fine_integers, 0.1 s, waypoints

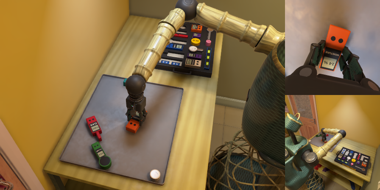R 665 184 842, 0 0 -100, 100 -7 0, 52. Base. Camera 326 936 1899, 26 -63 -73, -93 -38 0
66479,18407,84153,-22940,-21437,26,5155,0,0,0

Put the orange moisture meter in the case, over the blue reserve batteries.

66492,18238,85516,-22944,-21397,54,4577,-6,2,-1
